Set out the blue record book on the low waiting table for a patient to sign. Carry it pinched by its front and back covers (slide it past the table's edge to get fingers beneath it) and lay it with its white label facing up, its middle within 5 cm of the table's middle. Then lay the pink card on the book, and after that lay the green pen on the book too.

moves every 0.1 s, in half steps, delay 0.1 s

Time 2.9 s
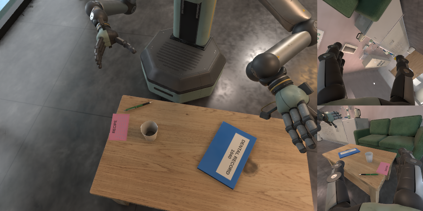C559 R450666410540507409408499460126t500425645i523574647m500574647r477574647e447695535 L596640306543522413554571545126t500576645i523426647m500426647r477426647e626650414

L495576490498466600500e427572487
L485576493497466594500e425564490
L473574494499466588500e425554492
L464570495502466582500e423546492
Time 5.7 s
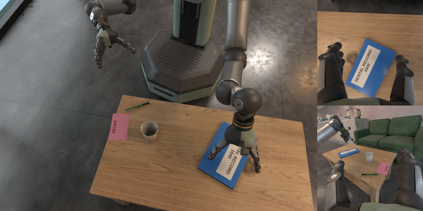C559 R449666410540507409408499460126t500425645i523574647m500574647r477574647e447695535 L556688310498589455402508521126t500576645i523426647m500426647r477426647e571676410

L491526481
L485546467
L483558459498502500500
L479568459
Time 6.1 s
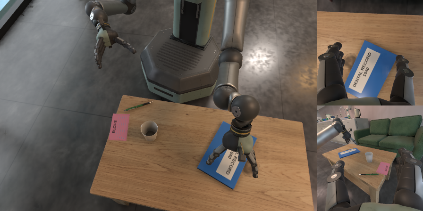C559 R449666410540507409408499460126t500425645i523574647m500574647r477574647e447695535 L553696304497589455403508521126t500576645i523426647m500426647r477426647e561675409

L481568465
L488564479
L496550494
L500532500
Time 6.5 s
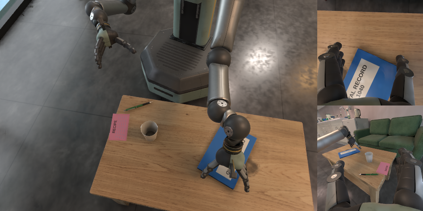C559 R449666410540507409408499460126t500425645i523574647m500574647r477574647e447695535 L550710298497589455403508522126t500576645i523426647m500426647r477426647e553673410

L500522502500500500500
hold
L498510502
hold
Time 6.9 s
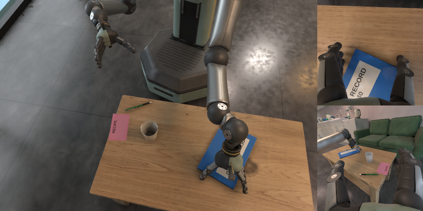C559 R449666410540507409408499460126t500425645i523574647m500574647r477574647e447695535 L550713298496589454403507522126t500577644i523426647m500426647r477426646e552673410

Lt500498501
L500508504
L499504514
L500498528
L501496546500498498500
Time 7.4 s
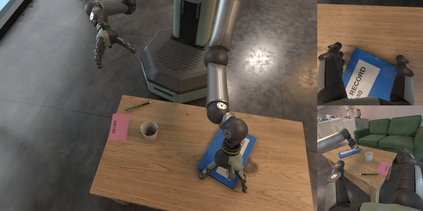C559 R449666410540507409408500460126t500425645i523574647m500574647r477574647e447695535 L550713300496589455403507522126t500576645i523426647m500426647r477425646e552675412

L505496564500496498500r500501501
R500498502 L506496574500494498500r500501500
L508498580500492498500
L508498580500490500500
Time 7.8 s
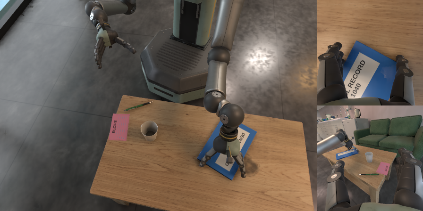C559 R449666410540507409408499460126t500425645i523574647m500574647r477574647e447695535 L551712315499589454402508517126t500575645i523426647m500426647r477426646e560685423

L506500580500492500500
L506500578502492500500
L506498574502492500500r500501501
L504500560502494500500
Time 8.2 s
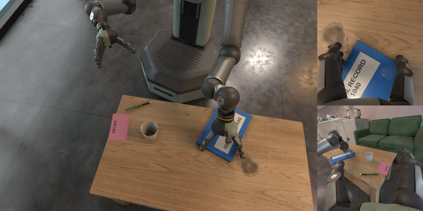C559 R449666410540507409408499460126t500425645i523574647m500574647r477574647e447695535 L553712332502589454401508511126t500575645i523426647m500426647r477426646e577690431

L503500542502496502500
L502500522
Lt500500499
L500500500500500500500r500502501
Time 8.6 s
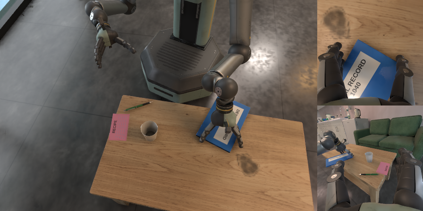C559 R449666410540507409408499460126t500425645i523574647m500574647r477574647e447695535 L553713338503589455401508509126t500575645i523426647m500426647r477425646e584690433

hold
L500494500t500498500i500502500m500502500
L500476498498502498500t500494500i500505500m500505500r500501500e516496495
L502458498494506496500t500491501i500508500m500508500e533488487
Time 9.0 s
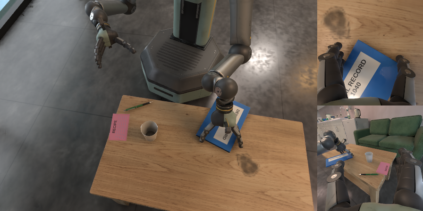C559 R449666410540507409408499460126t500425645i523574647m500574647r477574647e447695535 L553711337503589454401508509126t500573645i523429647m500429647r477426647e585689432

L507450510489510491500t500490501i500510500m500510500e553482490
L512452523483516485500t500490500i500510500m500510500e570482503
L517470537480522479500t500491500i500511500m500511500e572488527
L517488545480522479500i500511500m500511500e569492543
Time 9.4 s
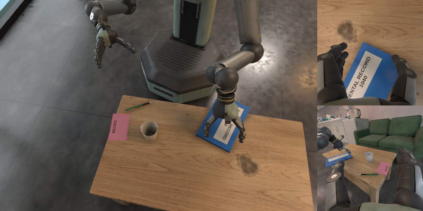C559 R449666410540507409408499460126t500425645i523574647m500574647r477574647e447695535 L556702342507583444404521519103t500561645i523441647m500441647r477426647e600685433

L520496547478522480500t500495500i500511500m500511500e566490549
L520498549478524480500t500495500i500511500m500511500
L522496547478522480500t500495500i500511500m500511500
L520496549478522478500t500494500i500511500m500511500
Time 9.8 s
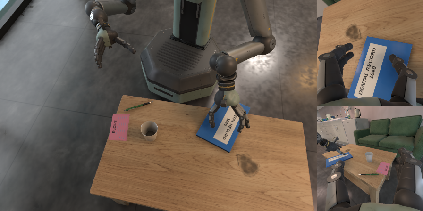C559 R449666410540507409408499460126t500425645i523574647m500574647r477574647e447695535 L560702351508572431413538530084t500556646i523454647m500454647r477426647e614683444

L520496549478522478500t500494499i500512500m500512500
L520496547478522480500t500493499i500512500m500512500
L522496549478522480500t500493500i500512500m500512500
L522496549478522478500t500493500i500505500m500505500
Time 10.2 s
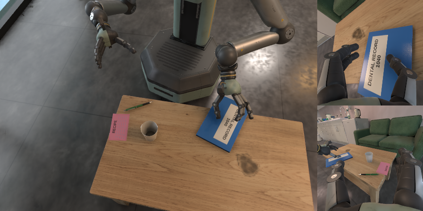C559 R449666410540507409408499460126t500425645i523574647m500574647r477574647e447695535 L565701362505558419426557536063t500549645i523468647m500468647r477426647e631671449

L522498547478522478500t500493500i500505500m500505500e547462543
L522498547478522480500t500493500i500504500m500504500e544462557
L521496545478522480500t500492500e542458549
L521498545478522478500t500491500e540452529
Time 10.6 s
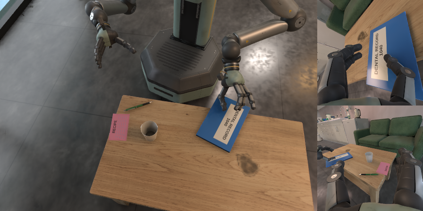C559 R449666410540507409408499460126t500425645i523574647m500574647r477574647e447695535 L569700372499544410443573537051t500542645i523473647m500473647r477426647e640662459

L521498545478522480500t500490500e537446517
L522496547478522480500t500489500
L522496547478522480500t500494499i500503499m500503499r500505501
L521496545478522480500t500483495i500510497m500510497r500514503
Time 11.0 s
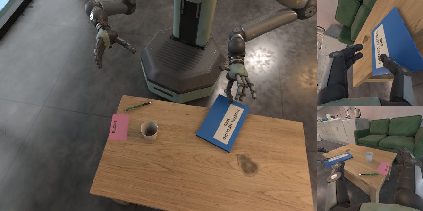C559 R449666410540507409408499460126t500425645i523574647m500574647r477574647e447695535 L574699381489530405461586532039t500531645i523475647m500475647r477427647e648650462

L522496547478522478500t500498500i500499500m500499500r500502500
L522500547478522478500t500499501r500501499
L521510541478522480500r500502498
L516522531478522480500r500507499
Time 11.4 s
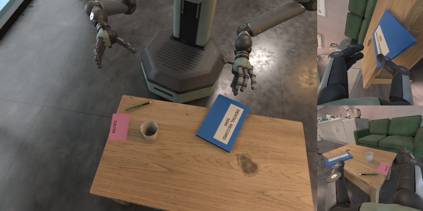C559 R449666410540507409408499460126t500425645i523574647m500574647r477574647e447695535 L578700391477518404481595523035t500527645i523475647m500475647r477434647e652642462

L512544521478522480500r500510499
L507564510478522480500r500510500
L500568494481520481500r500511500
L491558481483516483500r500511500
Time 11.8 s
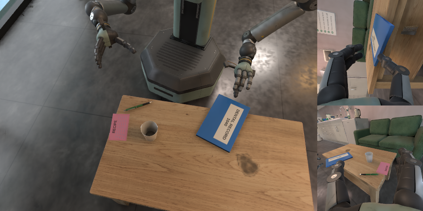C559 R450666410540507409408499460126t500425645i523574647m500574647r477574647e447695535 L579712393463508407498600509036t500528645i523474647m500474647r477446647e650648465

L481534463489510489500r500511500
L476512454r500511500
L477500456r500512500
L481498465r500512500
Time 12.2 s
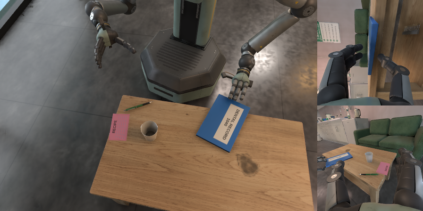C559 R449666410540507409408499460126t500425645i523574647m500574647r477574647e447695535 L575716384459505409503600504036t500528645i523474647m500474647r477459647e646654463

L489498481r500512500
Lt500497499i500501500m500501500r500504500
L500498500t500486496i500507498m500507498r500504499
Lt500501500i500500499m500500499r500505500
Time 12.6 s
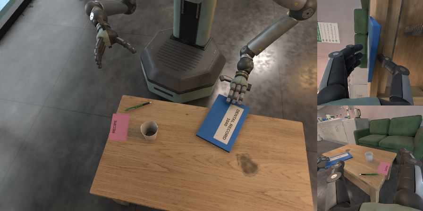C559 R449666410540507409408499460126t500425645i523574647m500574647r477574647e447695535 L573716381459505409503600504027t500522644i523477646m500477646r477469646e646655462

Lt500503501i500498500m500498500
hold
L498498500t500497501i500503501m500503501e501498490
L496498494r500504500e499500488
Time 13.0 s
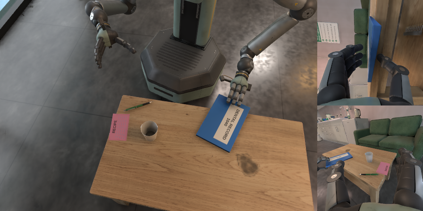C559 R449666410540507409408499460126t500425645i523574647m500574647r477574647e447695535 L573716381459505409503600505033t500526645i523475646m500475646r477473647e646655461

L495496492t500495500r500505500
L498498496t500494500i500505500m500505500r500505500
Lt500494500i500505500m500505500r500505500
Lt500495500i500505500m500505500r500505500
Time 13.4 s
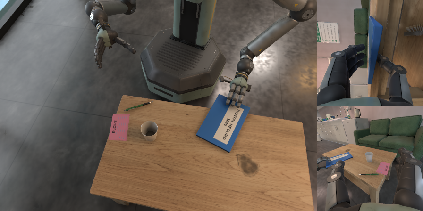C559 R449666410540507409408499460126t500425645i523574647m500574647r477574647e447695535 L573716380460505409503600504021t500519645i523481647m500481647r477479647e645655460

Lt500495500i500505500m500505500r500505500
Lt500495500i500505500m500505500r500505500
Lt500500499i500505500m500505500r500505500
Lt500501500i500505500m500505500r500505500
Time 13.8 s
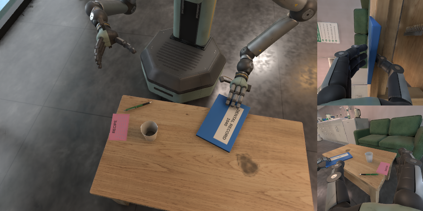C559 R449666410540507409408499460126t500425645i523574647m500574647r477574647e447695535 L573716380460505409503600504011t500515645i523486647m500486647r477484647e645655460

Li500505500m500505500r500505500
Li500505500m500505500r500505500
Li500506500m500506500r500505500
Li500501500m500501500r500505500
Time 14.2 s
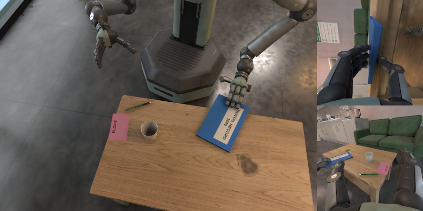C559 R449666410540507409408499460126t500425645i523574647m500574647r477574647e447695535 L573716380460505409503600504009t500518646i523491648m500491648r477490647e645655460

L500488502i500500499m500500499r500506500
L500470502498500502500t500492498i500505498m500505498r500503499
L498446500492500503500t500480491i500512495m500512495r500508496
L498426500490500503500t500470484i500517493m500517493r500513493
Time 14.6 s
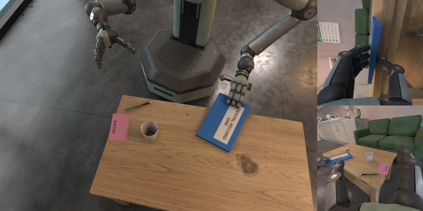C559 R449666410540507409408499460126t500425645i523574647m500574647r477574647e447695535 L573710380459503409502600502007t500517645i523492647m500492647r477492647e647652459

L489416493490498505500t500468481i500518491m500518491r500516491
L472418478492492503500t500470482r500517491
L453436459498486500500t500471484i500519491m500519491
L438464445504480498500r500518491
